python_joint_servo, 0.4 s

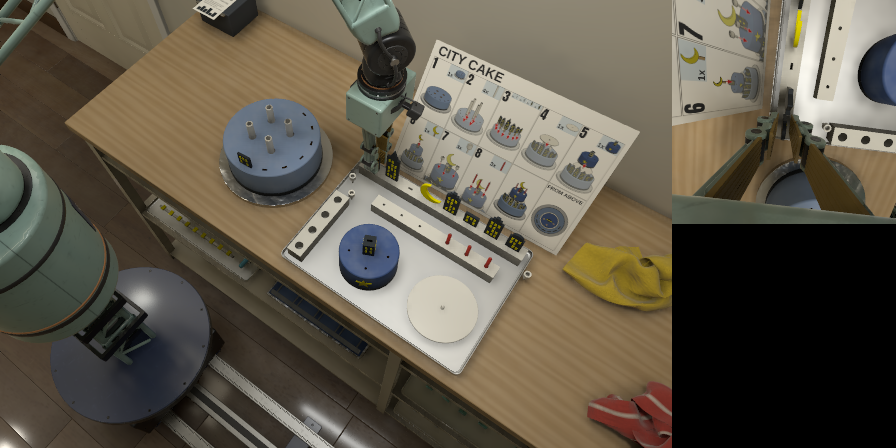R joints 39 49 107 0 24 52, 613 -474 71, 0 0 -100, -100 2 0, 21. Torso joints 220. Base. Camera 18 -824 1044, 37 30 -88, 58 -81 -3
arm.servo_j([0.683, 0.855, 1.866, 0.004, 0.427, 0.900])
arm.gripper.move(0.021)
torso.move(0.220)
base.move(0.000, 0.000, 0.000)

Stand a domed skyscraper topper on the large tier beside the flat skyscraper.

arm.servo_j([0.682, 0.853, 1.874, -0.001, 0.411, 0.905])
arm.gripper.move(0.007)
